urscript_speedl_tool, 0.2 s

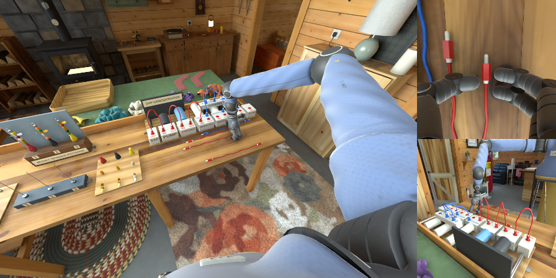R 182 757 782, 18 98 7, 33 1 -94, 21, tips 0 -22 159, 15 21 160, -15 21 159. Base. Head -16 46. Camera 762, 0 72 70, 100 0 0

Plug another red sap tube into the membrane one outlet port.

speedl(in_tool([-0.001, 0.005, 0.013, 0.00, 0.00, 0.00]), a=5)
rq_move(234)
set_thumb([0.000, 0.007, 0.000])
set_index([0.000, -0.010, 0.000])
set_middle([0.000, -0.001, -0.003])
set_base([0.000, 0.000, 0.00])
set_head([0.00, 0.00])
